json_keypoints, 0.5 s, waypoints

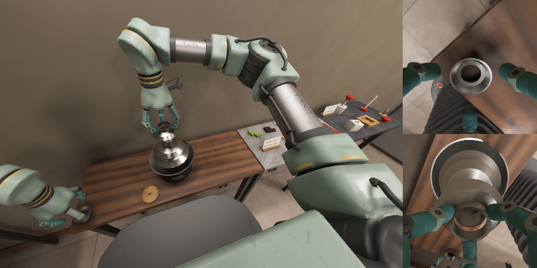R 474 -4 290, 0 0 -100, -100 0 0, 41, tips 0 -28 146, 25 14 146, -26 15 146. L 367 366 57, 0 0 -100, 98 -18 0, 74, tips 0 45 147, 39 -22 146, -39 -22 147. Base. Camera 103 -22 606, 66 -21 -72, -30 -95 0
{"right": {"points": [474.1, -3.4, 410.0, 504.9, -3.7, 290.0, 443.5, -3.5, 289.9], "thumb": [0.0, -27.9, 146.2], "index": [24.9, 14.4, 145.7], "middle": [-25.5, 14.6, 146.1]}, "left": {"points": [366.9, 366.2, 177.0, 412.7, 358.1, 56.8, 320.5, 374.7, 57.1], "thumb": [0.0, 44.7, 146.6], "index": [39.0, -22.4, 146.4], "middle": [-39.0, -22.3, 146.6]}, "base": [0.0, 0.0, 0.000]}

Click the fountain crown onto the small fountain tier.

{"right": {"points": [475.0, -4.7, 389.7, 498.3, -4.9, 269.7, 451.1, -4.7, 269.8], "thumb": [0.0, -9.4, 138.7], "index": [3.6, 1.8, 135.3], "middle": [-3.7, 0.5, 135.1]}, "left": {"points": [366.8, 365.7, 137.3, 404.8, 359.1, 17.2, 328.2, 372.8, 17.4], "thumb": [0.0, 35.2, 146.7], "index": [31.8, -18.8, 146.4], "middle": [-31.8, -18.6, 146.6]}, "base": [0.2, -0.1, 0.000]}
